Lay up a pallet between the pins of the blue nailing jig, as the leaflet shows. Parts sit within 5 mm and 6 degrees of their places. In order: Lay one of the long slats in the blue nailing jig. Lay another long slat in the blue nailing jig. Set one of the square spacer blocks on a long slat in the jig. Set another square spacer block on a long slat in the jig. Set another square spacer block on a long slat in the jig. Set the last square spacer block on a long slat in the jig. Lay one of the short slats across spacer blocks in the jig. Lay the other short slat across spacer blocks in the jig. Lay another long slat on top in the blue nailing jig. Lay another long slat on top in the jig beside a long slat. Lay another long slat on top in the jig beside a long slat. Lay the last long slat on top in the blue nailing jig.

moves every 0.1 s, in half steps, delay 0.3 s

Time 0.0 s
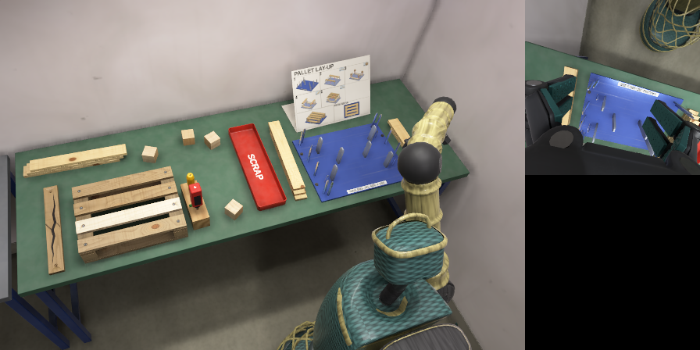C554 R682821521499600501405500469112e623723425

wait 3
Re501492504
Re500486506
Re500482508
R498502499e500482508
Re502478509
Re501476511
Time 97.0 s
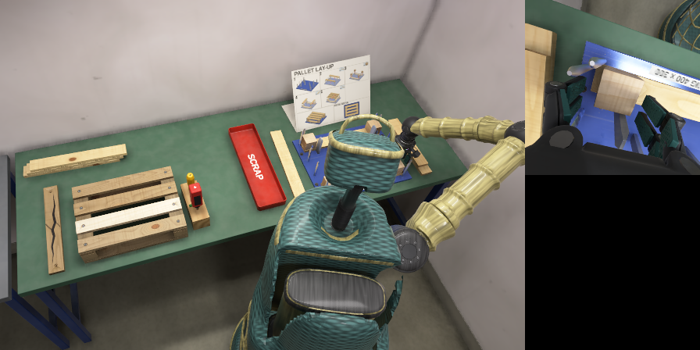C554 R680873547500600500405500468091e724739465

R514498488
R514498496
R508500501e507508495
hold
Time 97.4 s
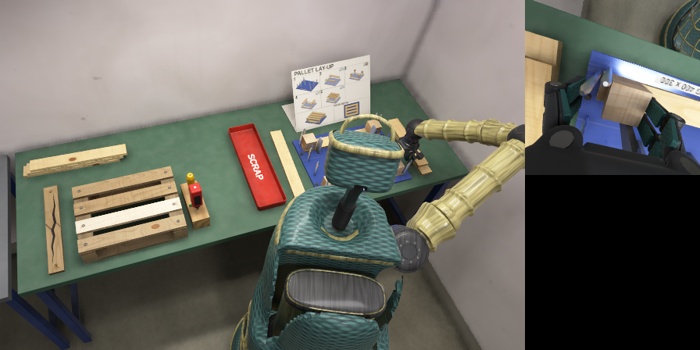C554 R684874544500600500405500468091e726739462

hold
R498498500500500500481
hold
hold
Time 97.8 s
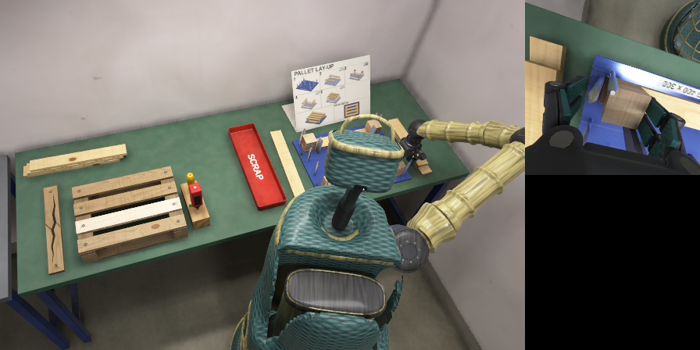C554 R686874544500600500405500468091e727740461

hold
hold
hold
R496490499
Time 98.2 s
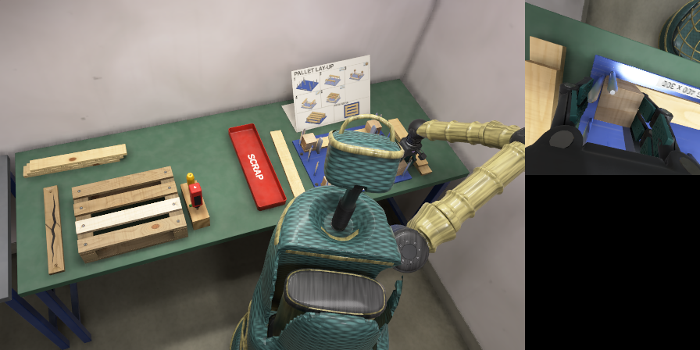C554 R686874544500600500405500468072e727740461

R496476499
R496456499
R498438498e506474473
R498430500e507474469
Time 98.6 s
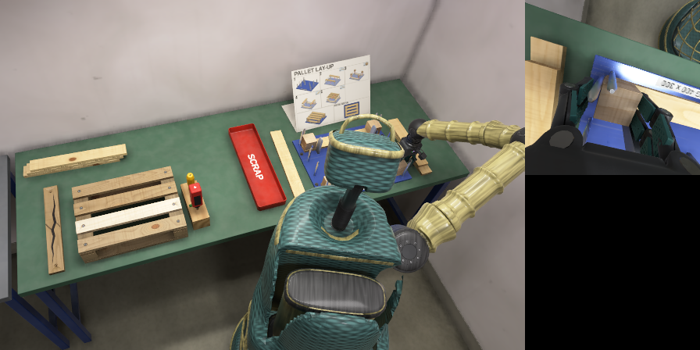C554 R685872544500600500405500468072e727739460

R500436502e504476473
R503454504e502484484
R506468511e499490492
R518476528e496498503
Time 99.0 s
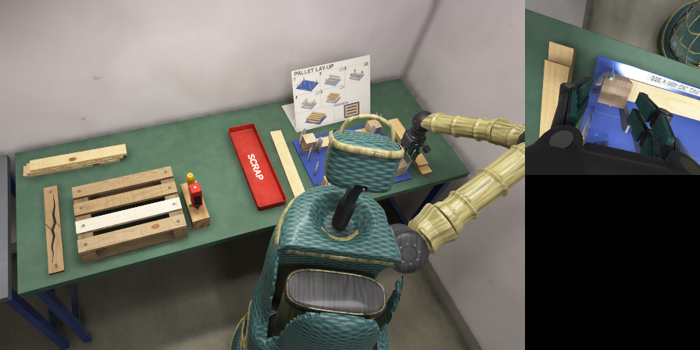C554 R685858544500600500405500468072e728734454

R531478544500500500503e496506511
R546478562e493510521
R556476574500500498505e490516530
R561476584
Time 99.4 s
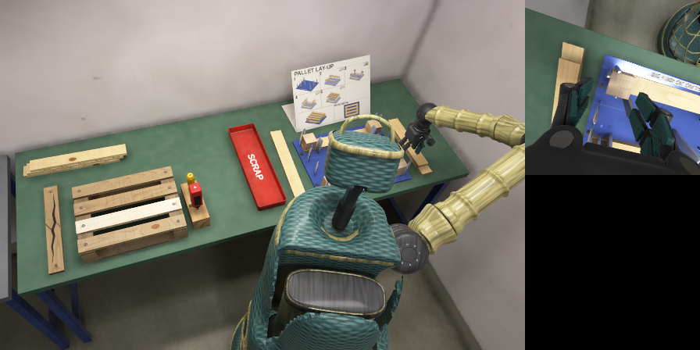C554 R689852550500600500405500468072e728733454

R561478582
R553478571
R543482558e488518530
R528488540
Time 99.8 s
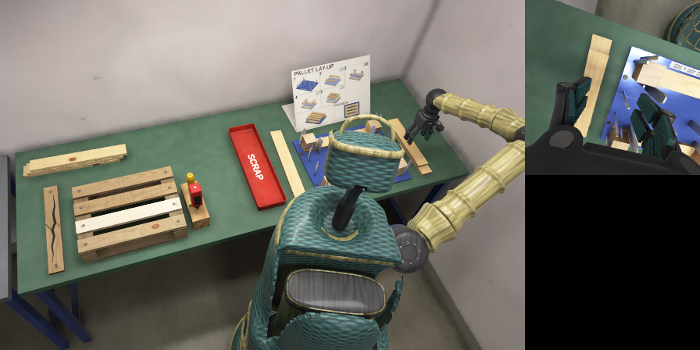C554 R702847567500600500405500468077e725737461

R518496524
R506500511
R500502502
R498502498
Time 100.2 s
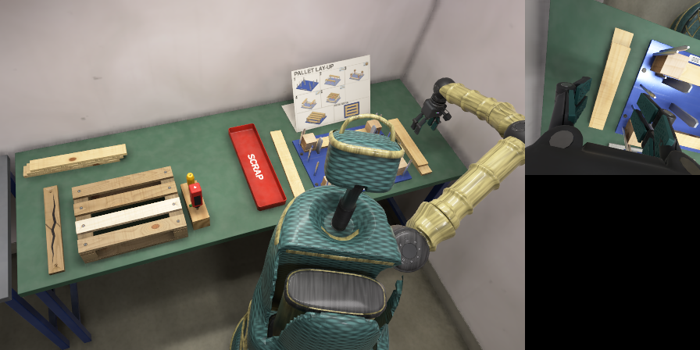C554 R709845576500600500405500468077e722740467

hold
hold
R497506505
R496512511
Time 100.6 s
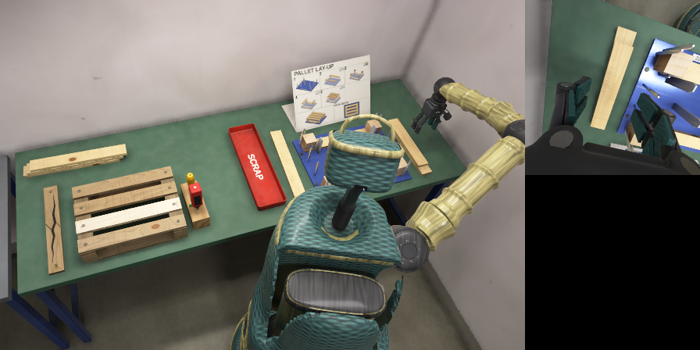C554 R709845577500600500405500468077e722740467

R491524520
R490538528
R487556534500502500500
R487570536e479544546
R490580528e484552541
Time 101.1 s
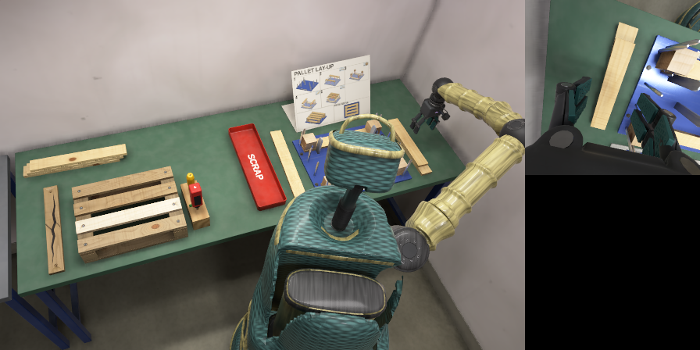C554 R708849580500600500405500468077e720743472

R493586519e487552534
R495578509e492544526
R496566503
R498550498
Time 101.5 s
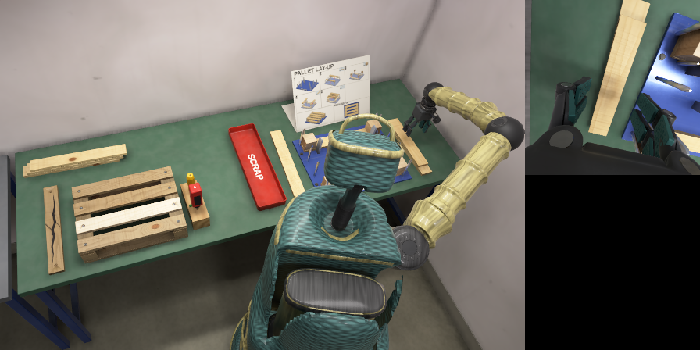C554 R706865587500600499405500469077e715753482

R500536498
R500524498
R500516500
R498508500
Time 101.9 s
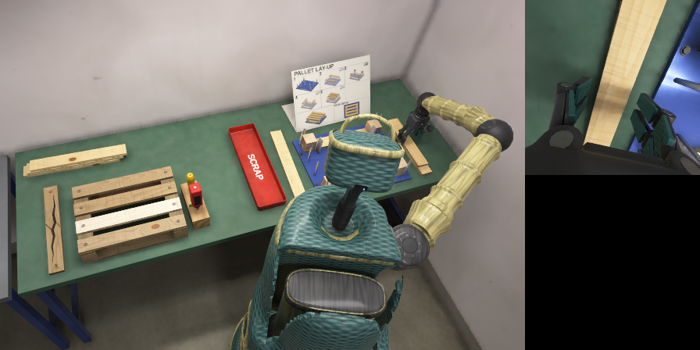C554 R706879587500600500405500469077e714760485

hold
hold
R500498498500500500466
hold
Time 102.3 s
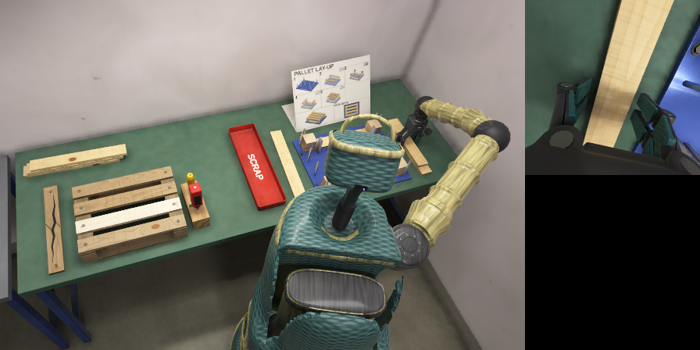C554 R706882588500600500405500469077e714761486

hold
hold
hold
hold
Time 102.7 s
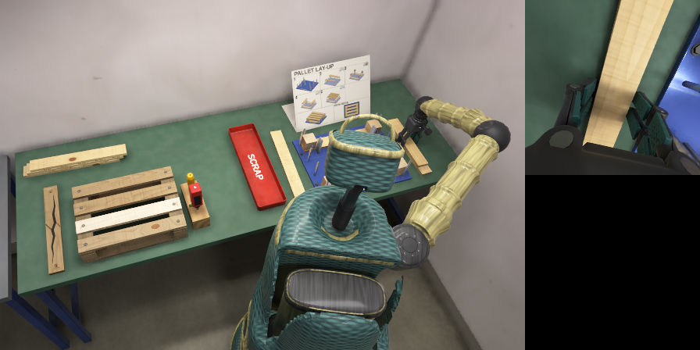C554 R706882587500600500405500469055e714761486

R498490500
R498478500
R498456498
R493434497e509468480
R479416493
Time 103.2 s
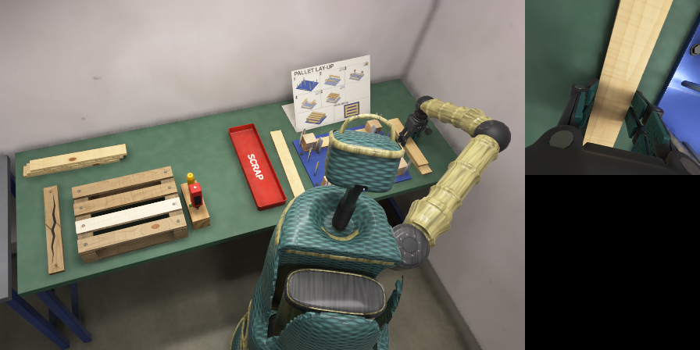C554 R706880587500600500405500469055e714760485

R463410485
R444416476
R424430469e496444476
R413448463e493450481
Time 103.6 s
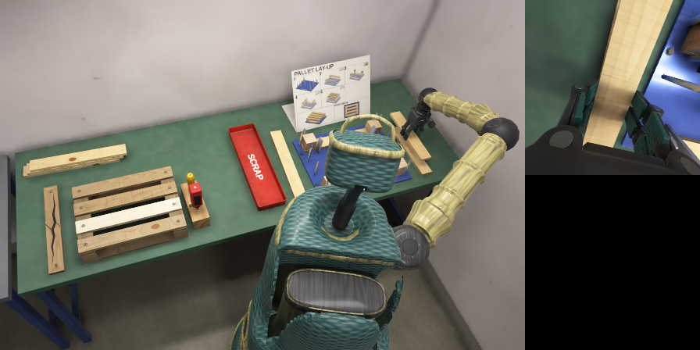C554 R702864586500600501405500469055e715749480

R411466461e488456488
R418480466e487466494
R433488472
R455494481
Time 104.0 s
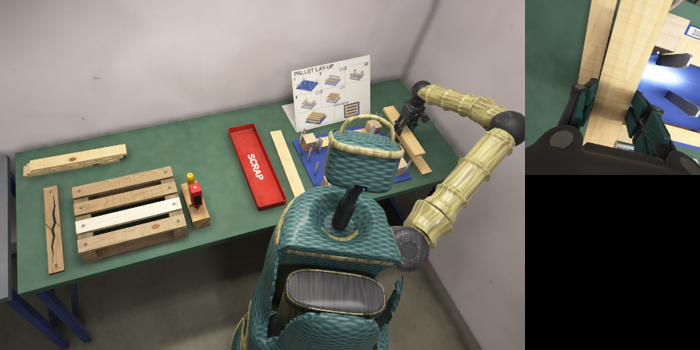C554 R685852578500600501405501469055e714738476

R472498488
R487502494
R493506497
R498504498500498500500
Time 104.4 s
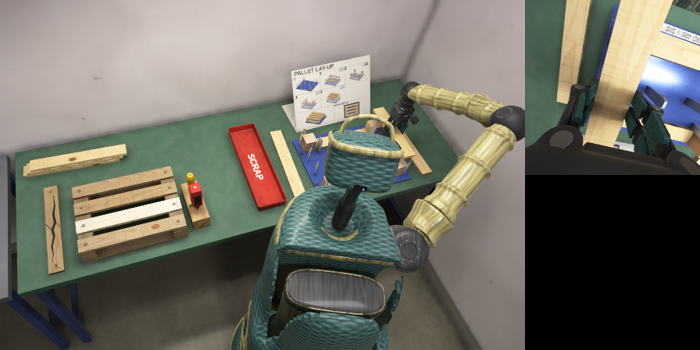C554 R674851573500600500405500469055e711734476

R498502500
hold
hold
hold
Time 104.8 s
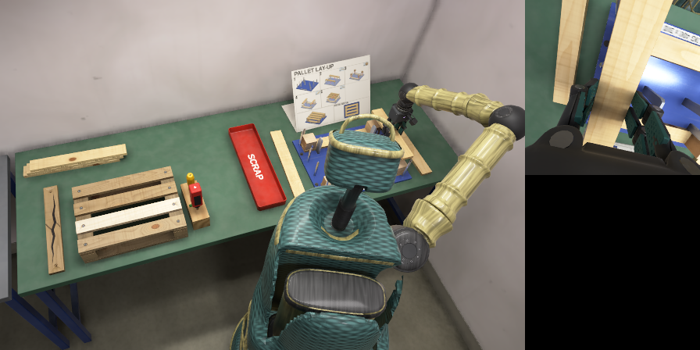C554 R674852573500600500405500468055e711734476

R500506498
R499514496
R499520496
R500522498
R498522500
R498520500
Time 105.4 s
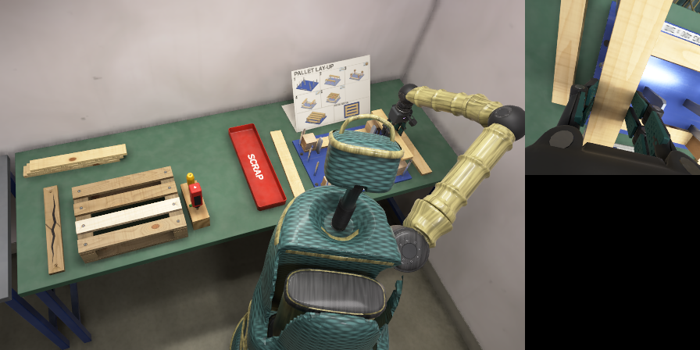C554 R674854573500600500405500468055e711735477

R500522500
R500526498e505518505
R500528498
R498526500
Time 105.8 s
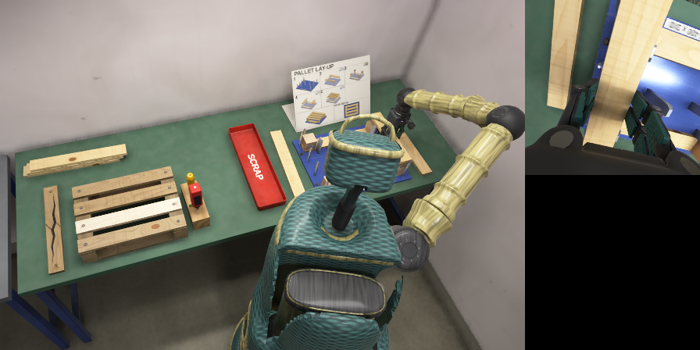C554 R674859573500600500405500468055e710737479

R498520500
R498514498
hold
hold
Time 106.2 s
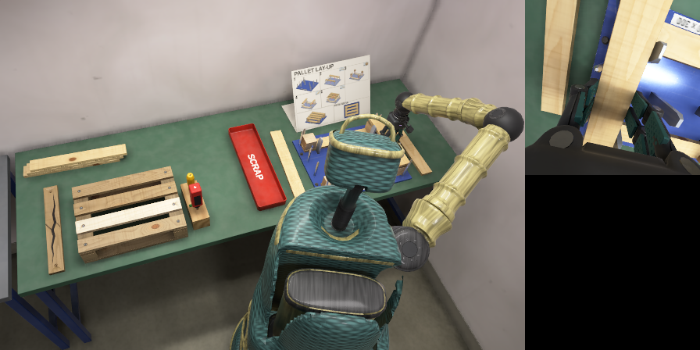C554 R674865573500600500405500468055e710740481

hold
R500502500500500500513
hold
hold
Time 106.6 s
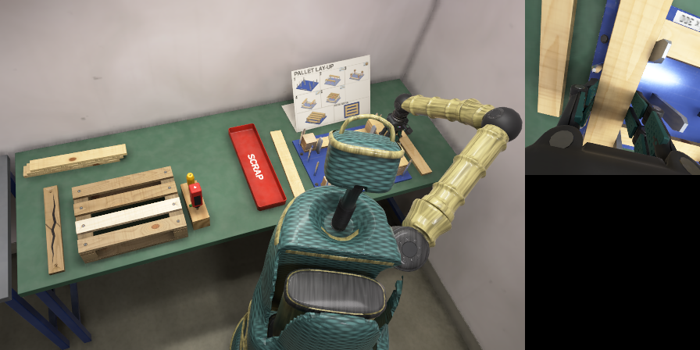C554 R674866573500600500405500468055e710741481

hold
hold
R498490500
R498478500
R498462500
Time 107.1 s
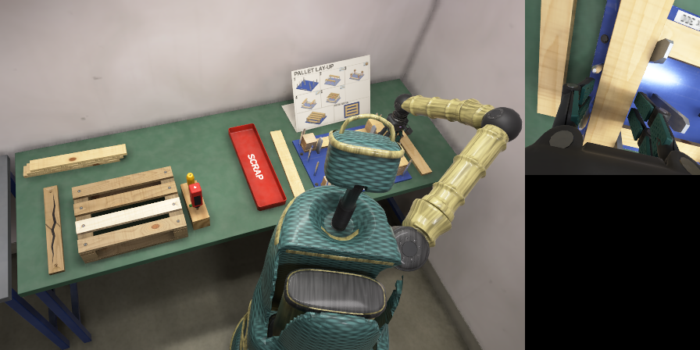C554 R674867573500600500405500468068e710741481

R500450498
R502454498e509482480
R510464498500500500503
R530476495
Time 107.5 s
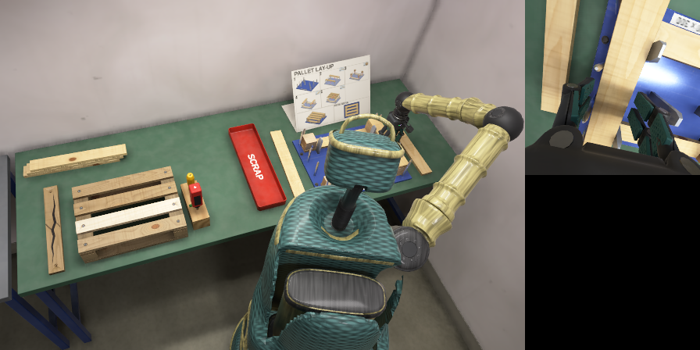C554 R674861573500600500405500468068e710737479

R549480492500500500503
R573480489e537506462
R591482484500502500503e544512457
R601484483e544512455
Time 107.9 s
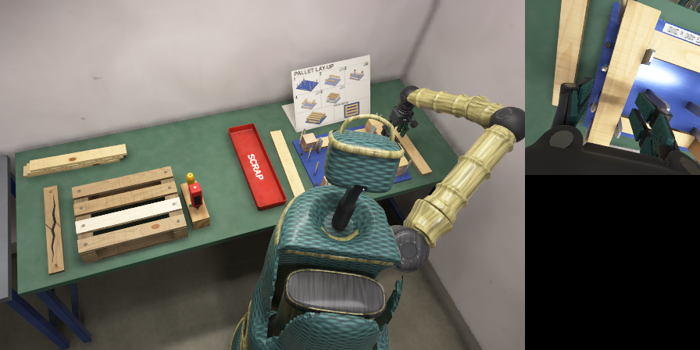C554 R679854572500600500405500468072e714735474

R597486485e538512458
R583488487e529512467
R565490490e522510474
R543494491
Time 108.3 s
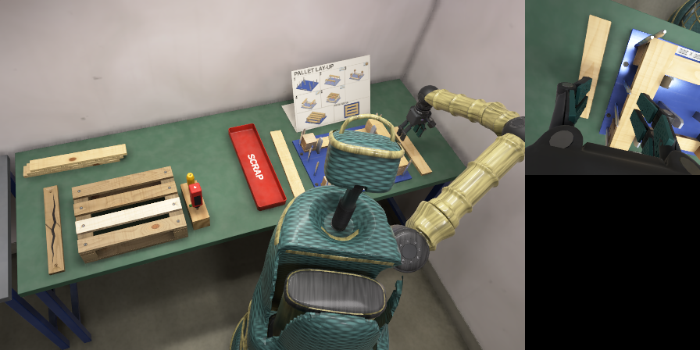C554 R698850569500600500405500469076e724738464

R526498496500500498503
R512500498
R502504500
hold
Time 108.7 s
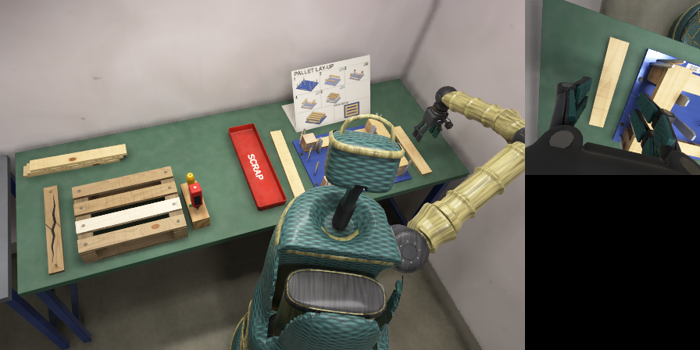C554 R711849567499600500405500469076e727739460

R498502498
hold
hold
hold
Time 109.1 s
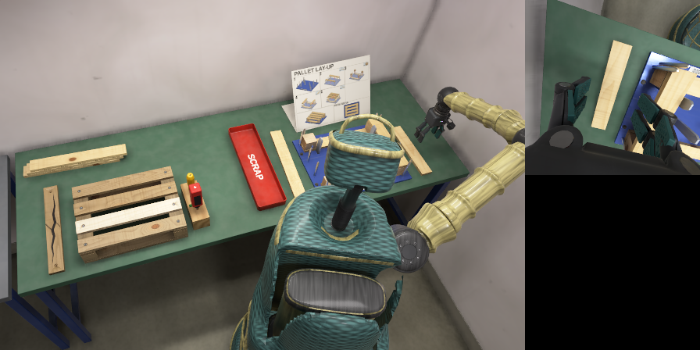C554 R712849567500600500405500469079e727740460

R495506507
R494516515
R490534528
R487552536
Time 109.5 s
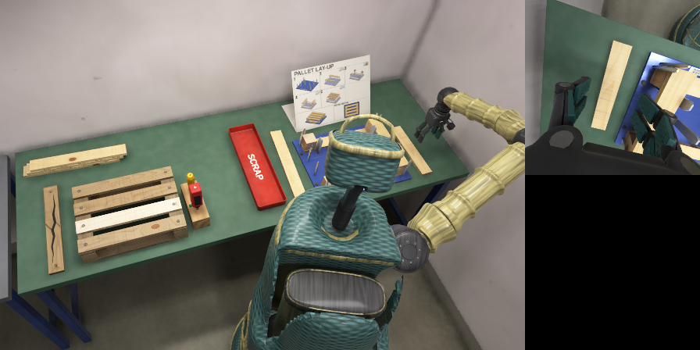C554 R712850567500600500405500469079e727740461

R488574538500498500500e480546554
R489590534e482556553
R493596521e485554545
R495590509e491548532
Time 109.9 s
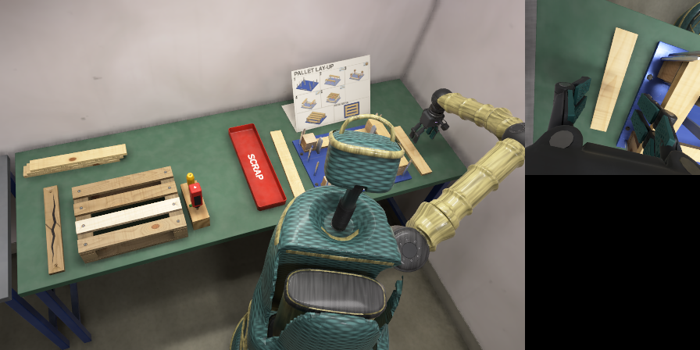C554 R710861575500600500405500468079e723746470

R496568503502498500500e493536521
R498548500e498528512
R498532498
R500524498
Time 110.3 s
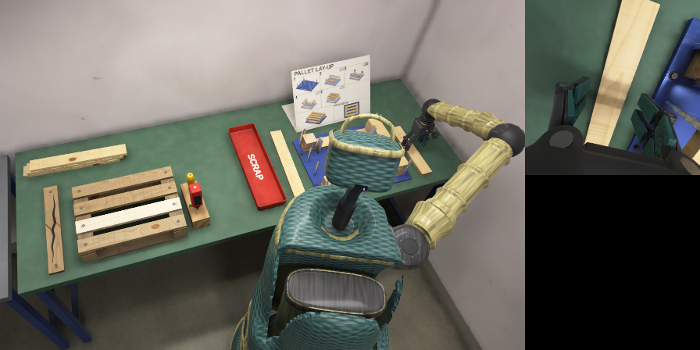C554 R709880578500600499405500468079e720757478

R500510500
hold
R498498498
R498498498500500500464
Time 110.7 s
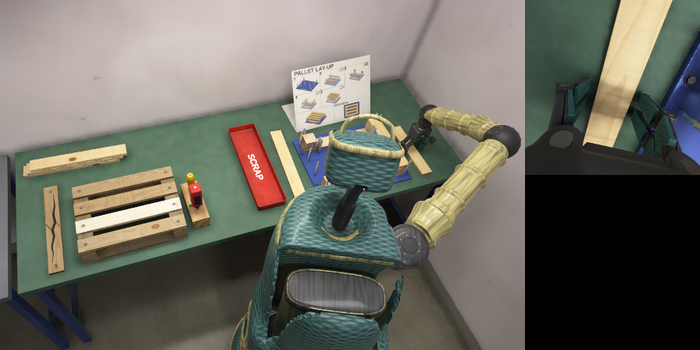C554 R709886578500600500405500467079e720760479

hold
R500500500
hold
hold
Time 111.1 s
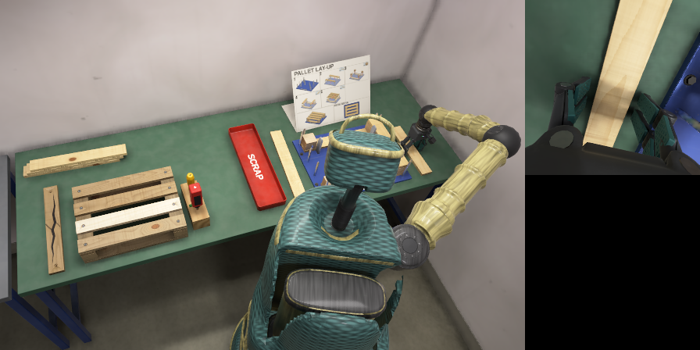C554 R709885578500600500405500467063e720760479

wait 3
R498490500
R498478500
R498458500
R496438499
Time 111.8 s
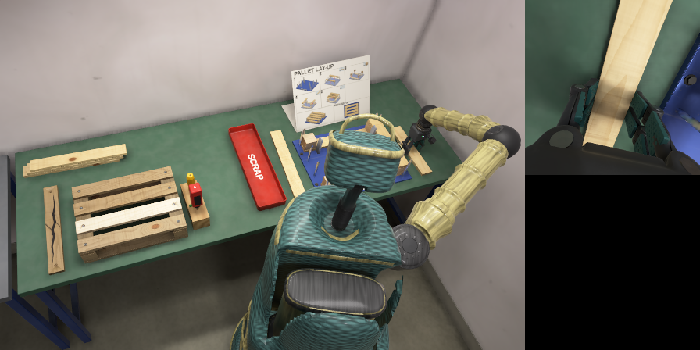C554 R709885578500600500405500467055e720759479

R490416498e507458477
R481406495e504452475
R462406492e498446476
R443414486e491444481
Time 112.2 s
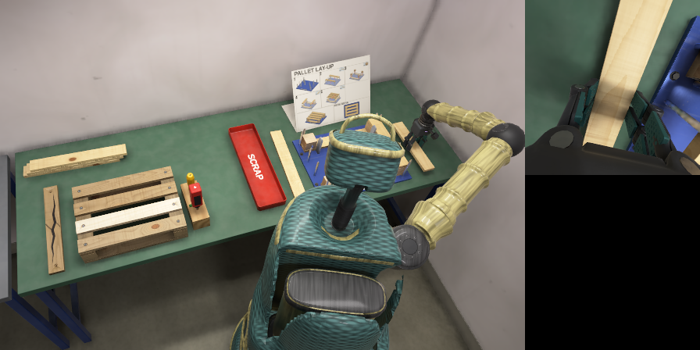C554 R708873578500600500405500467055e721752476

R422430482e486448488
R408450478e481454495
R399470475e476460504
R397486473e473466510
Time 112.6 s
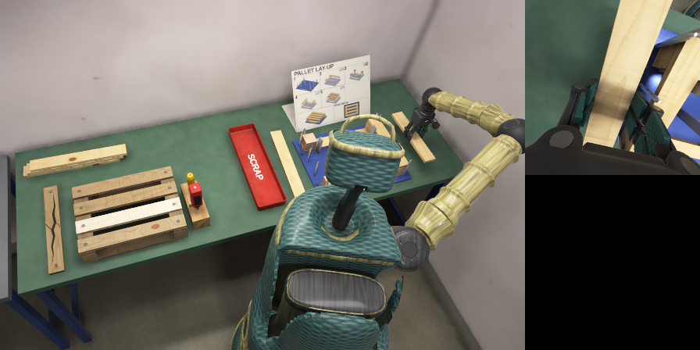C554 R697855574500600500405500467055e720740471

R395494474e470470515
R395496474e466472517
R395498472500502500500e463474520
R395498472e461474522
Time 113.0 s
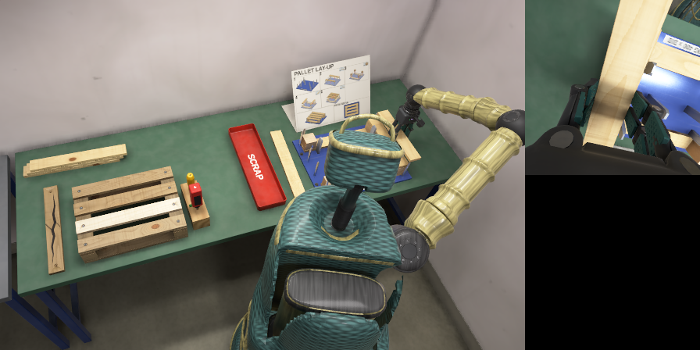C554 R675851569500600500405500467055e714732473

R395496474
R395496476
R397498473e453480525
R396498471
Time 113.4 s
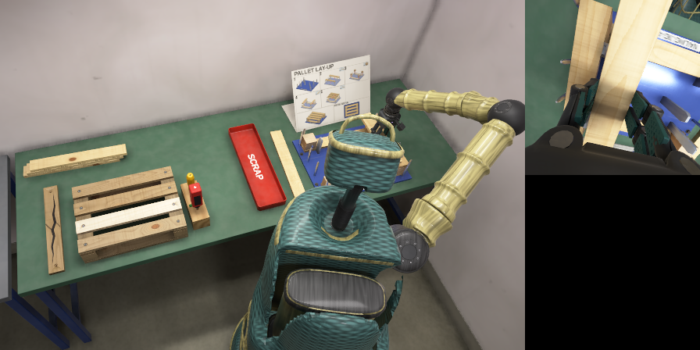C554 R653851562501600500405501468055e704726477

R399498473
R395496474e444480529
R395496474e445486527
R399498473
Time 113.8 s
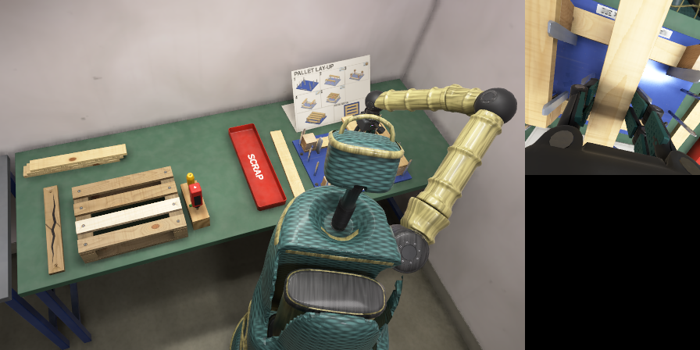C554 R631851556501600500405501468055e692720484

R399498473
R403496476500500502500e439486525
R416498478e449492522
R434500482e458494515
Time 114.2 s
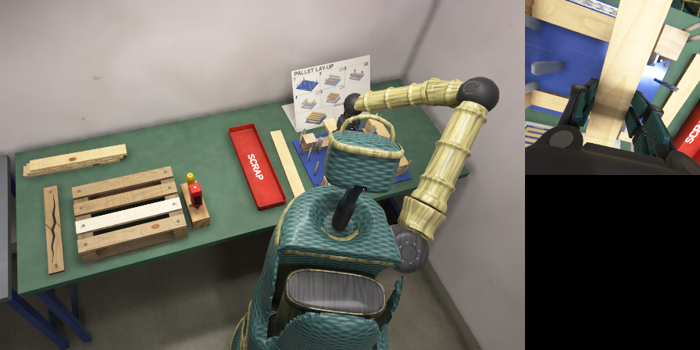C554 R608850550501600500405501468055e677716489

R455500487
R472498492
R488500498
R498504500
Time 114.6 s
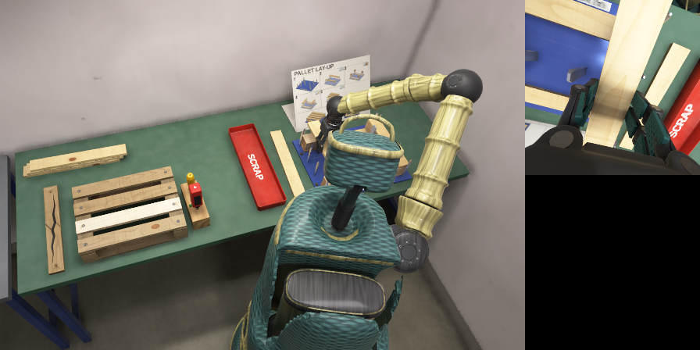C554 R593850546500600500405500468055e667715493

R502504500
hold
hold
hold
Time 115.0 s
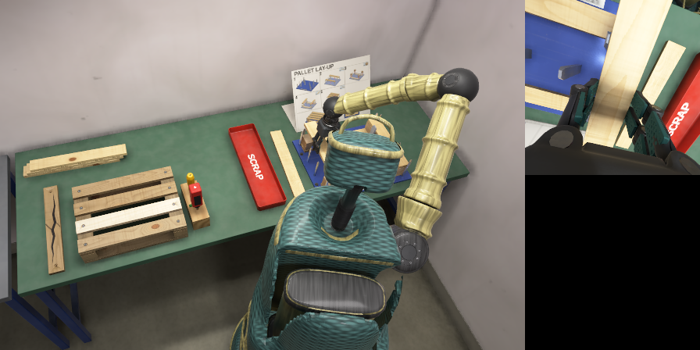C554 R592851546500600500405500468055e666715494

R500506498
R501514496
R501522496
R501526496
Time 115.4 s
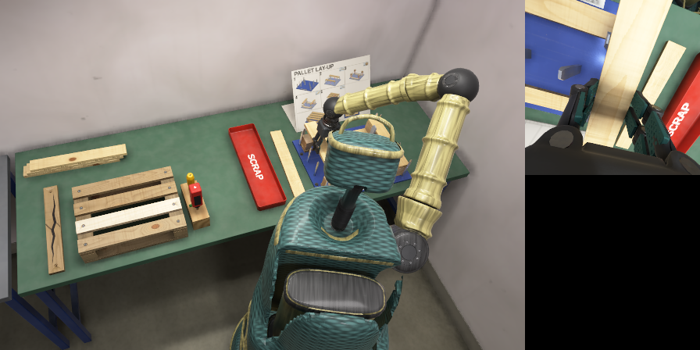C554 R592852546500600500405500468055e666715494

R500526498
R500522500e498516512
R500522500
R500526498
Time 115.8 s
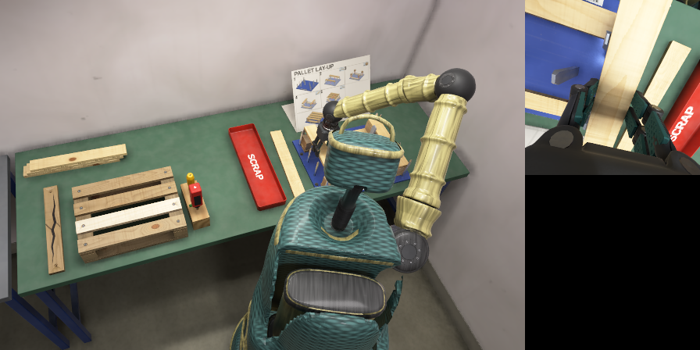C554 R592857545500600500405500468055e664717496

R500528498
R498528500
R498522500
R500514500
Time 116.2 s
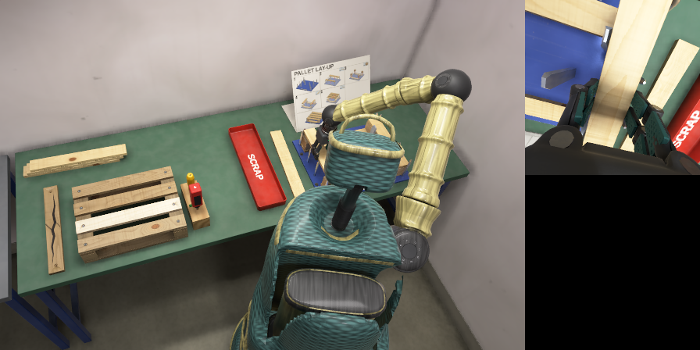C554 R592863545500600500405500468055e663720498

R500506500
hold
hold
R500500498500500500513
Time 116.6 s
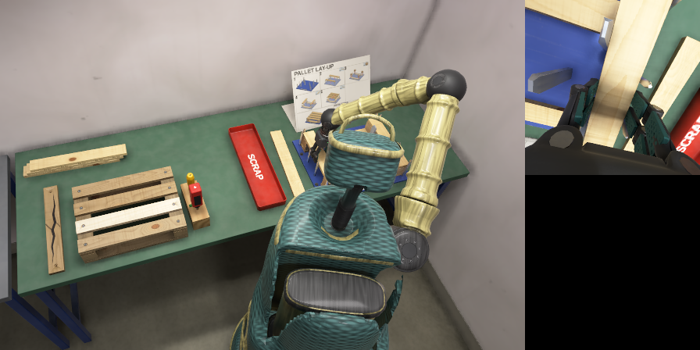C554 R592866545500600500405500468055e662722500

hold
hold
hold
R500498500
R500490500
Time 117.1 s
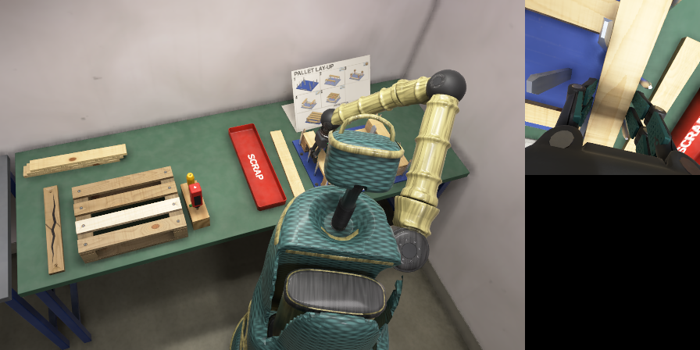C554 R592867545500600500405500468068e662722500

R500480500
R498466500e514486486
R498454500e517482481
R498454500e513480482
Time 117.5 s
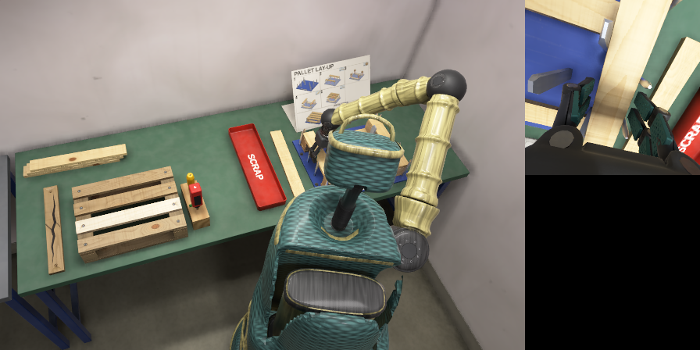C554 R592865545500600500405500468068e662721499

R491462497500500500503e504480485
R476470489500502500500e491482491
R457468484500502500504e475480494
R436464477500504500500e459474496
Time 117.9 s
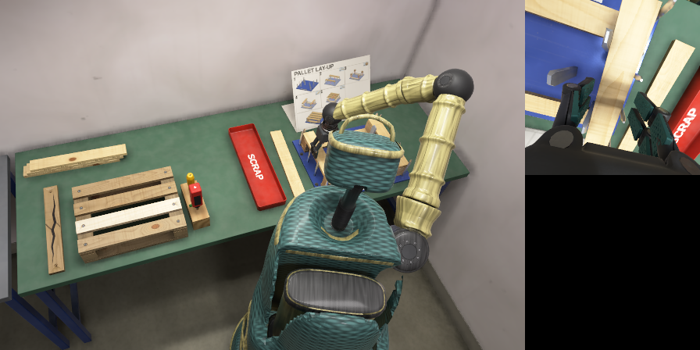C554 R592856545500600500405500468068e665716495

R423462471500506500503e449472498
R419462470500506500500e443472497
R419464472500506500500e443474495
R429470474e453482497
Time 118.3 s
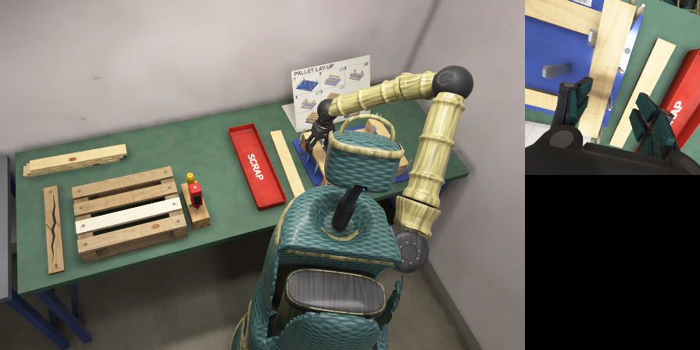C554 R581849541500600500404500471075e657711494

R444476480498502500500
R464484487
R476492491500502500503
R489498496
